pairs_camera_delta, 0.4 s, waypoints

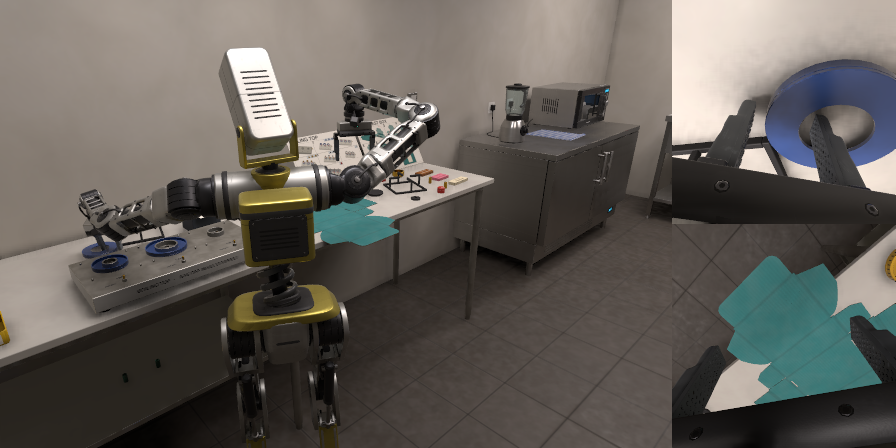R 64 -234 1596, 3 93 37, -98 10 -17, 110. L -815 83 1680, 3 79 62, -100 3 0, 49. Base. Camera 702, -3 -93 -37

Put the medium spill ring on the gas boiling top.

R: position x=+0 y=+0 z=+0 | L: position x=+0 y=+2 z=+1 rotation rx=+0.1 ry=+0.0 rz=+0.1 grip=-40 | base forward=+0 left=+0 turn_left=+0.0
